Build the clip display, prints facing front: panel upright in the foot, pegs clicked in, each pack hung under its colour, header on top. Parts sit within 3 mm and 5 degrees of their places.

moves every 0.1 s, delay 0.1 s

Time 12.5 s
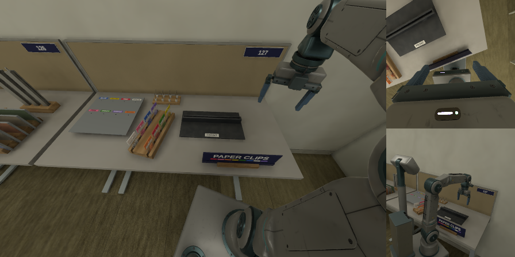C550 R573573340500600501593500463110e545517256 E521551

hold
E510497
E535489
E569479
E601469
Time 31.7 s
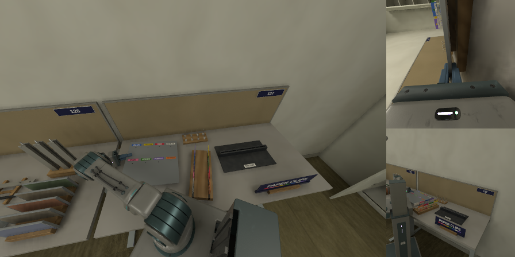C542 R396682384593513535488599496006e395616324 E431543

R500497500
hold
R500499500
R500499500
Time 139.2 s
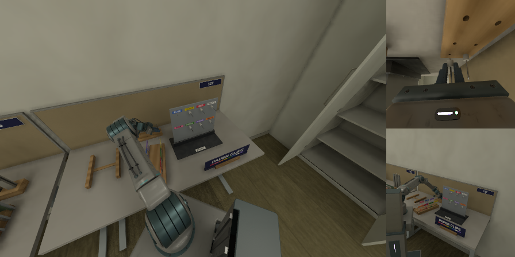C542 R429684447558567546438500578014e422594352 E431543

R492459479503504507500
R491458472504507512500
R493462469504509515500
R495467468504510517500
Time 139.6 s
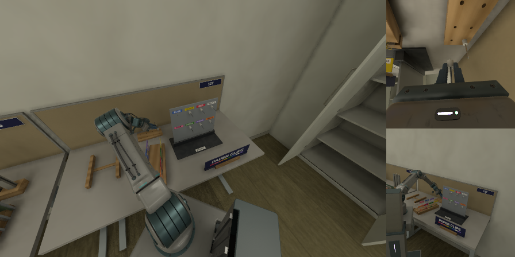C542 R426667440554570547442491581014e422576345 E431543

R497469469504510517500
R499471470504510517500
R501472470504510517500
R503472471504510517500
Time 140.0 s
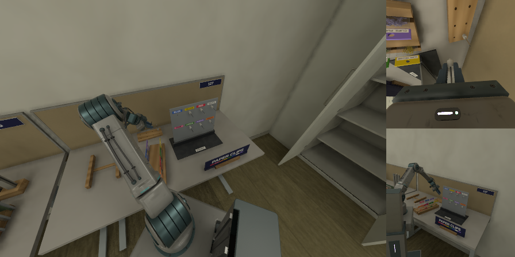C542 R424655428544578545456475586014e428556334 E431543

R504472471504510517500
R506473471504509517500
R508474471504509517500
R510474472503509517500
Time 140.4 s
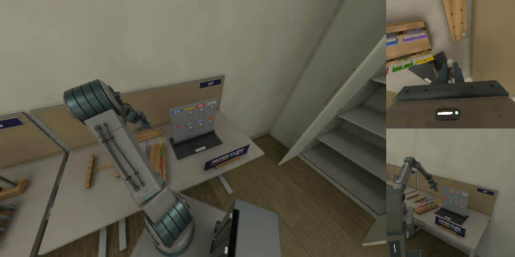C542 R426642414528585546479459589014e437541322 E431543

R512474472502509517500
R515475472502509517500
R517476473503509518500
R520477473502509518500
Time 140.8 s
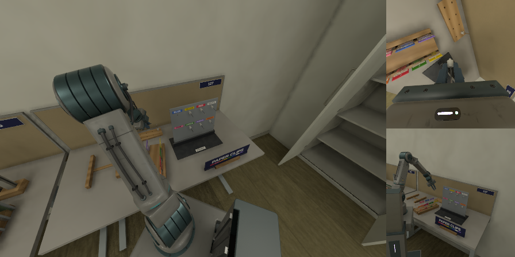C542 R429632404514587547499453588014e452529308 E431543

R522478474502509517500
R525479476501509517500
R528482477501509518500
R532486479501509517500
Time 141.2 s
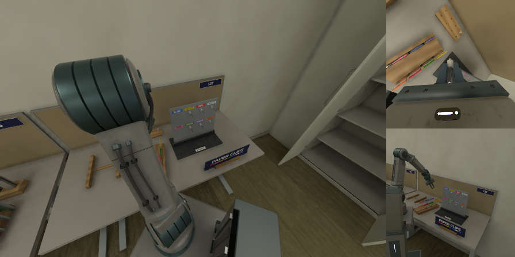C542 R439621391496586550526453584014e469521294 E431543

R534490482500510516500
R533495486499509515500
R533500491499508514500
R531505495499508513500
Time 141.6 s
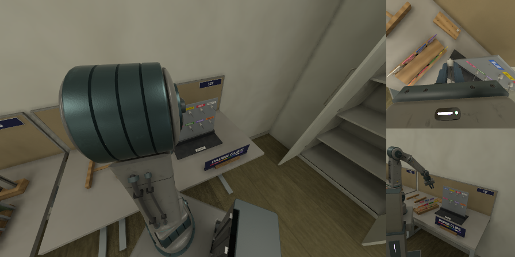C542 R452617384484584553546459579014e482520281 E431543

R529509498498508511500
R525512502498507508500
R521514504499506507500
R516514505499506506500
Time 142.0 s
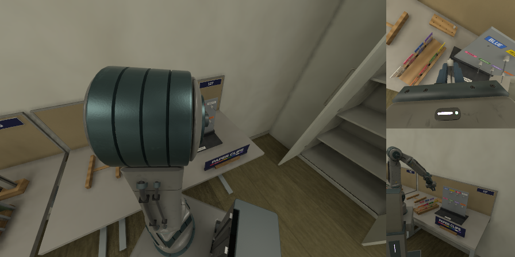C542 R466620382476581554563471572014e487520280 E431543

R514513505499505504500
R511513506499504503500
R510513507499504504500
R511515508499505504500
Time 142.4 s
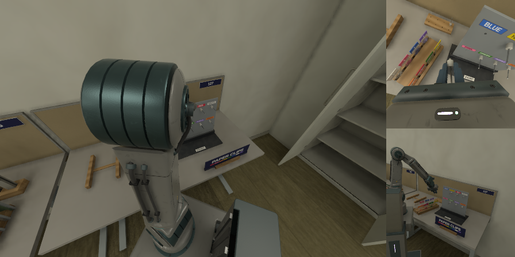C542 R472625383474580554569476568014e481520287 E431543

R513519510499506504500
R514529516499508505500
R515538523498511507500
R513544530498513508500
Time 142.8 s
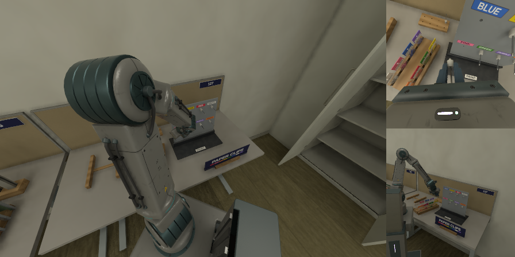C542 R478635388474579555577483562014e465524303 E431543

R509545532498514509500
R503538530499513509500
R497529528500512509500
R494515524501508507500
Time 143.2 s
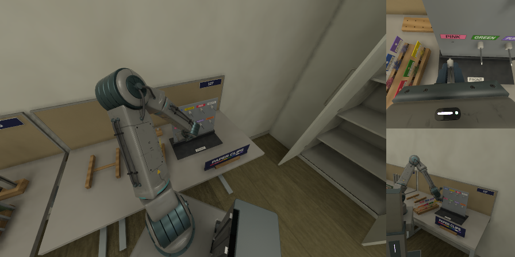C542 R482653400475578557589495546014e453539330 E431543

R493505518501504504500
R495500510
hold
hold
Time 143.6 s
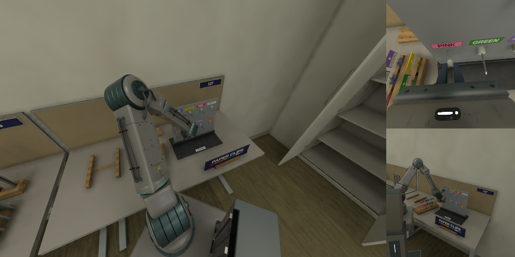C542 R480657408474575560592501539014e451545337 E431543

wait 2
R497498503
R495496506499500500500
R494496508498500499500
R495497508
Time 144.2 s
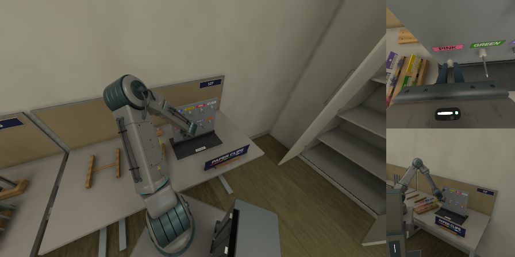C542 R479656410474576560592501539014e451545336 E431543

R495498507
R497499506
R498500505
R498500504
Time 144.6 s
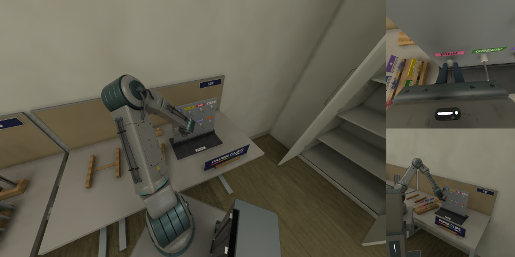C542 R477655413475577559592500539014e450545336 E431543

R496500506
R495500509
R494501510
R494501510
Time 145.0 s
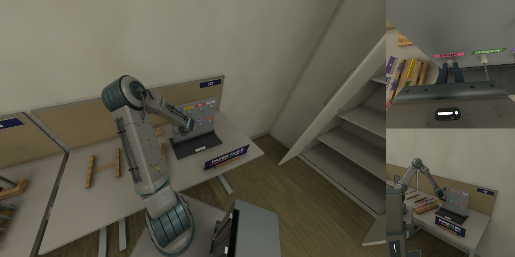C542 R476655414475577558592500539014e449545337 E431543

R494501510
hold
hold
hold
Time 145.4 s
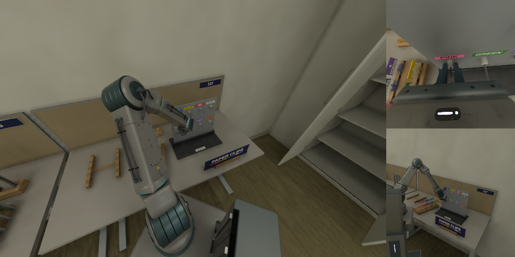C542 R476655415475577558592500539014e449545337 E431543

hold
R497500506
R498500504
R499500503
R499500502501500501514
hold
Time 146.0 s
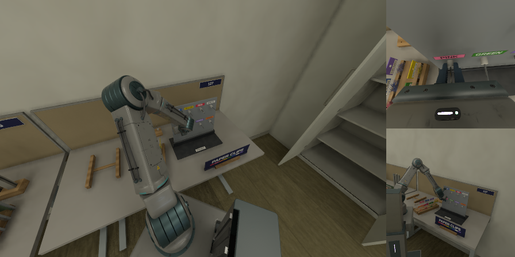C542 R476655415475577558592500539014e449545337 E431543

R500500501
hold
hold
hold
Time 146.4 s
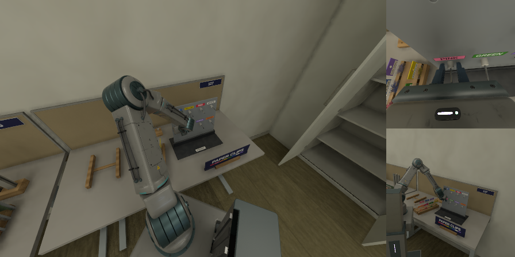C542 R476655415475577559592501539028e450545337 E431543

hold
hold
R505495490
R509490480
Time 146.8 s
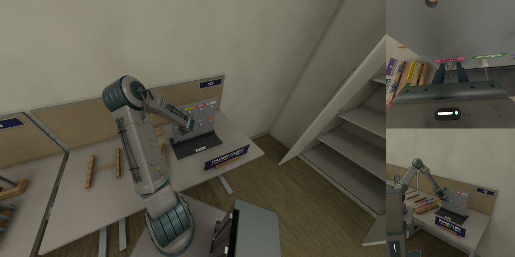C542 R476655415475577559592501539028e450545337 E431543

R511487475500499498500
R509488476500497496500
R501490480498492492500
R493491483497489488500
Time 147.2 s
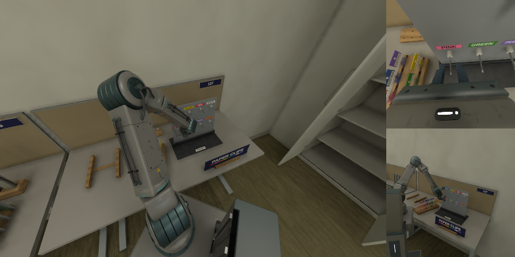C542 R480651406476577559591498541028e452539330 E431543

R484491486497487486500
R477492487496487486500
R472493490495487485500
R468495493495487485500
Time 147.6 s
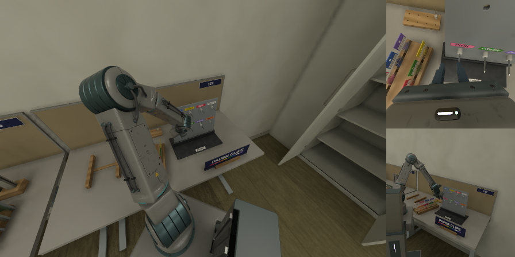C542 R474647400481584551581485556028e451534320 E431543

R465498496496487485500e474503483
R466501499496487485500e465510487
R466504503496487485500
R468506507496488485500
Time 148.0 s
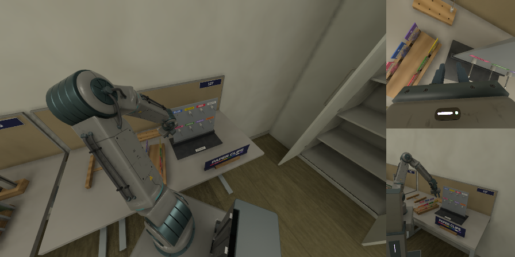C542 R462646398490590543566474570028e440534312 E431543

R471509511496487485500
R473511514497487485500
R475512515497487486500
R477513517498487486500
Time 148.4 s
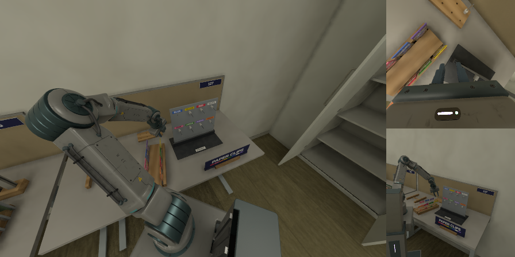C542 R449648402502593537545466583028e423544311 E431543

R480514519498486486500e470533507
R481515520498486486500
R481515521498486486500
R482515521499486486500
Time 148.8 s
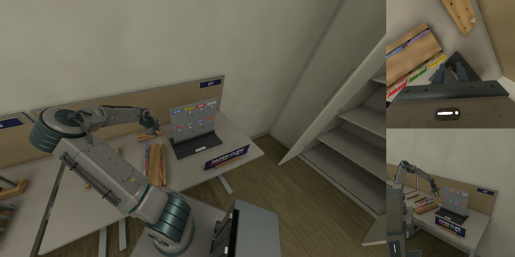C542 R440654410515593535520463591028e411558314 E431543

R484514522499486486500
R484514522499485487500
R485514522499485487500
R486514522499485487500e488532508
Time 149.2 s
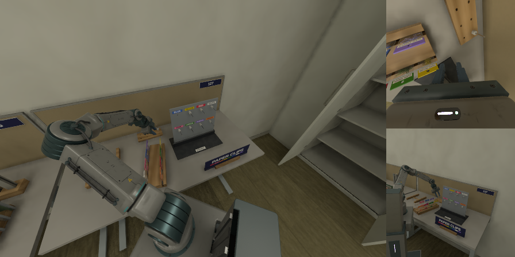C542 R431661420527589537490465593028e404572318 E431543

R485513522500485487500
R486513522500485487500
R487513522500485487500
R487513522499485487500
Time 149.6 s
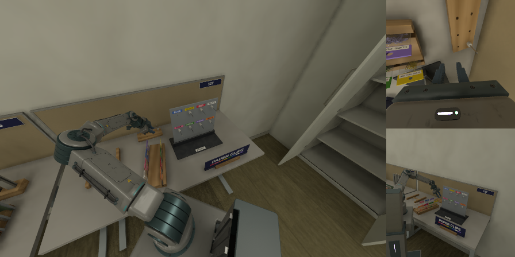C542 R426667430535583542463471588028e399585322 E431543

R487512522499485487500
R488511521500485487500
R490511520500485487500
R491511520500485487500
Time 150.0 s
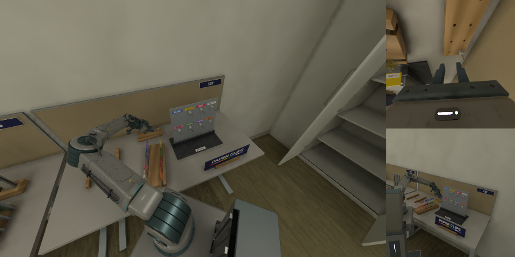C542 R421672438540578548443480580028e398596326 E431543

R493511519500486487500
R496510516500488488500
R499508512500491491500
R501506508500493494500
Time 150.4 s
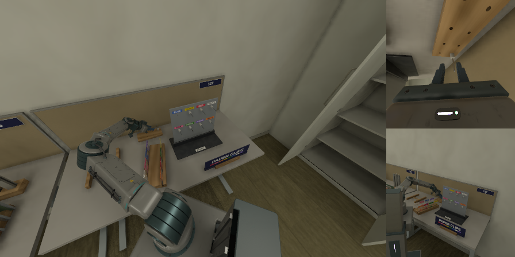C542 R417677447544569557424495564028e398606329 E431543

R501503504
hold
R500500500500500500500
hold
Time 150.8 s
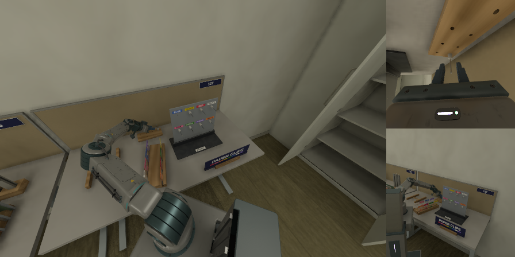C542 R418678449544567560420500559028e399608330 E431543

hold
R503503504500500500497
R507508508500500500496
R511514513e508513514
R512516516500500500497e510517515
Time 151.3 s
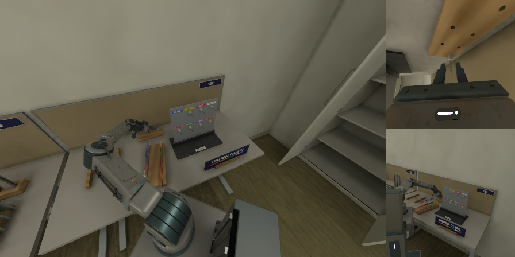C542 R419680451544567560420500560024e400610332 E431543

R512515516
R510513513
R506509509
R504507505
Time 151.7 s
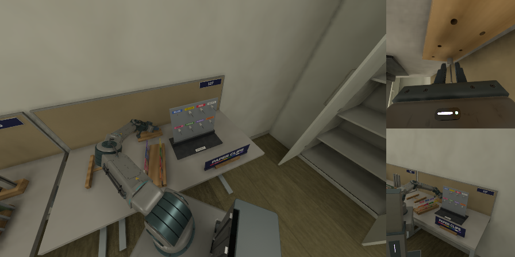C542 R424687457544567560420500560021e404616338 E431543

hold
hold
R500500500500500500497
R500500500500500500496
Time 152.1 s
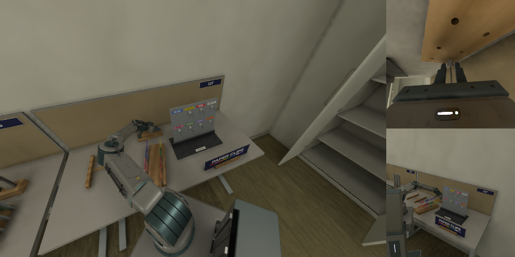C542 R425688458544567560420500560021e405617340 E431543

hold
R500499500500500500497
hold
hold
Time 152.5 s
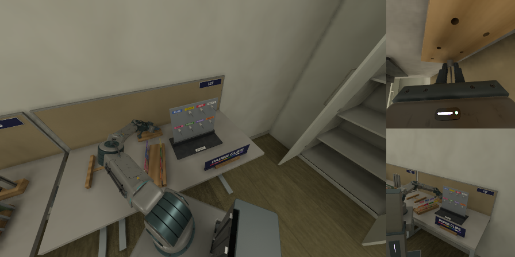C542 R425688458544567560420500560015e406617340 E431543

hold
R500497500
R500493500
R500491500
R500491500
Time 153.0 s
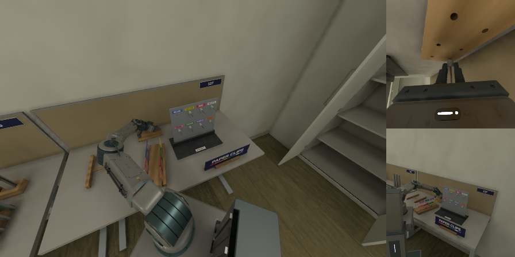C542 R425686458544567560420500560015e405616340 E431543

hold
R500498500
hold
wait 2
R501492499500502502492
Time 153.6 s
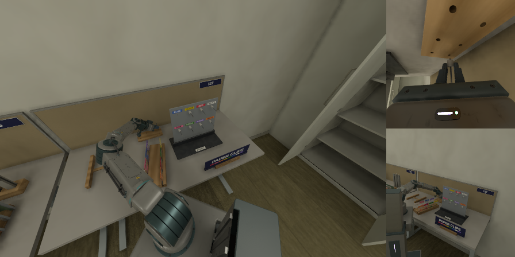C542 R425684458544567560420500560015e405614340 E431543

R501483496500504504492
R503476490501508508493
R505475483501512512500
R507474477500514514500e494468487
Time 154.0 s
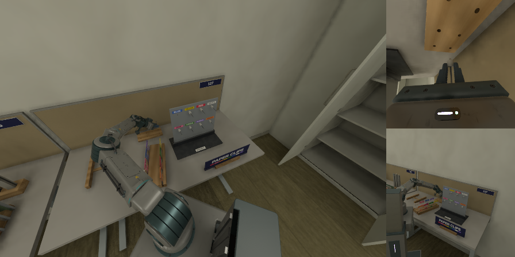C542 R426677455543570557425493566014e405608339 E431543

R508475474500515514500e495466484
R508476472500515513500
R508477470500515513500
R509477470501516513500
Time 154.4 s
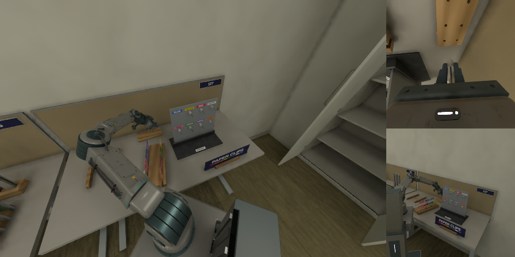C542 R429667444540578549444479580014e403594332 E431543

R509478470501516514500
R510479471500515514500
R511479471500515514500
R510480471500515513500
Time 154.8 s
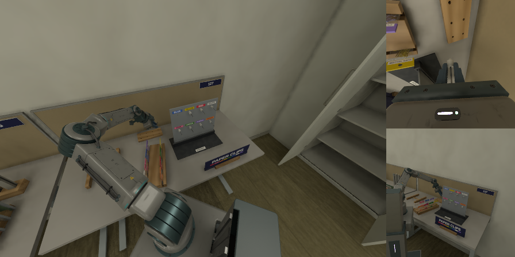C542 R433658432533585542469468589014e404578325 E431543

R510481472500515513500e508471483
R511482473501514514500e510471483
R513481475501514514500
R514481475501515514500
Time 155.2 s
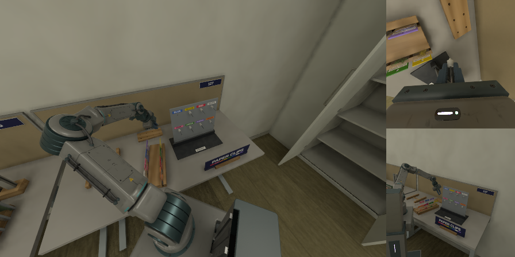C542 R437649420524590537495463593014e408565318 E431543

R515482477501515514500
R516484478501514514500
R517484479501514514500
R519484481502514514500
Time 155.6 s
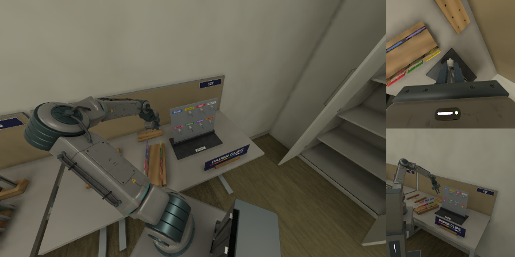C542 R443642410512593535523463590014e416551312 E431543

R521484483502514514500e525474489
R523485485502514515500e527476490
R524485487503514515500
R527486490503514514500
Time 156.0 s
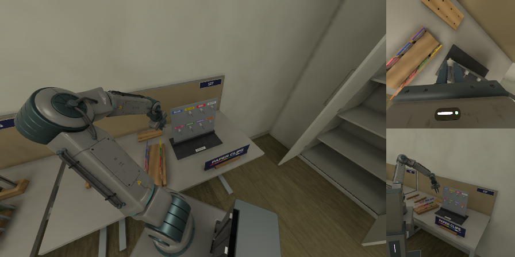C542 R451636403501593537545466583014e427540307 E431543

R529486492503513514500
R531487496504513515500
R532488498504513515500
R532489501504513515500e533488501
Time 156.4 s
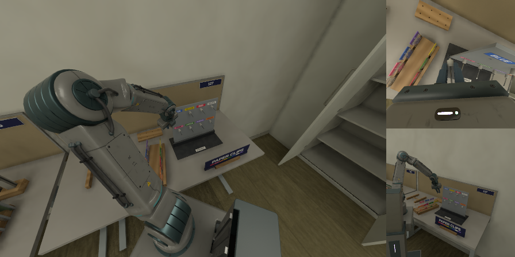C542 R463630400490590543567474570014e443531304 E431543

R530490504505513515500e528492504
R527492508505513515500
R523493510504512514500
R516494512504512514500
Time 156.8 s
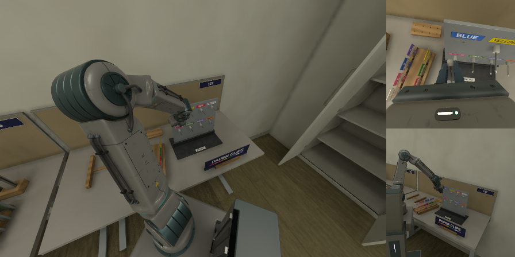C542 R476626401480583552583487554014e455527306 E431543

R508496513503511513500
R500498513502508509500
R495500514501504504500
R495500509
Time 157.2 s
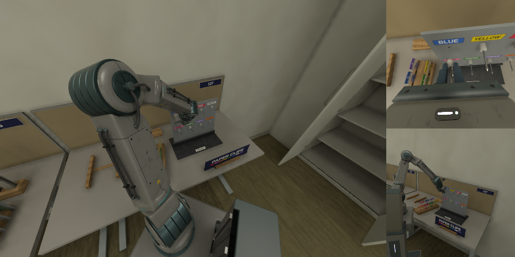C542 R480625407474576560592501539014e457528310 E431543

hold
hold
hold
hold
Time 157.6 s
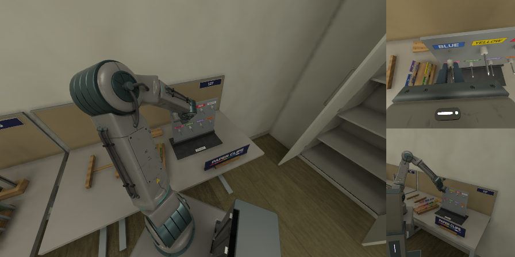C542 R479625408474576560592501539014e456529312 E431543

R499497504499500500500
R498494507
R497495509499500499500
R497497509
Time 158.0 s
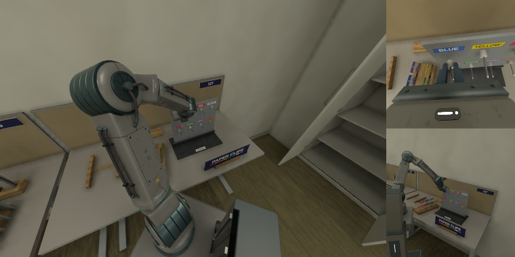C542 R478623410474576559592501539014e456529312 E431543

R496498509
R496499508
R497500506
R498500504
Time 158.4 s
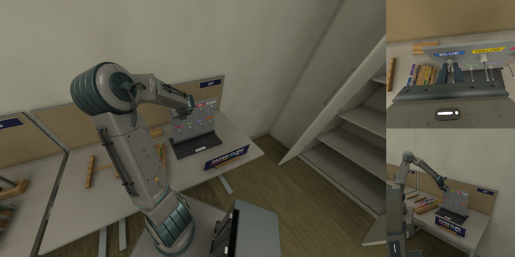C542 R477623414475577559592500539014e454530314 E431543

R498500505
R497500507
R496501509
R495501510
